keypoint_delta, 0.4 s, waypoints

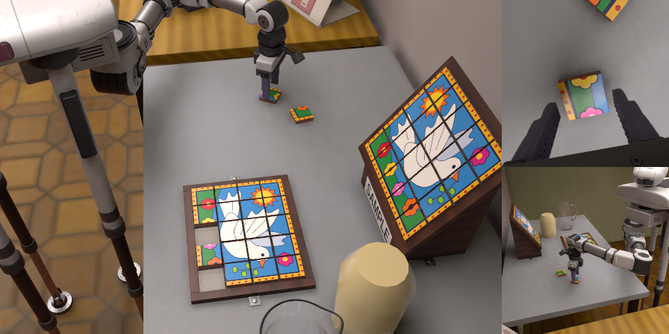R 51 922 1175, 0 100 0, -37 0 -93, 59. Base. Camera 960, 0 73 68, 100 1 0

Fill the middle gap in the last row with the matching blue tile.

R501517501500501499500501499 B499500500
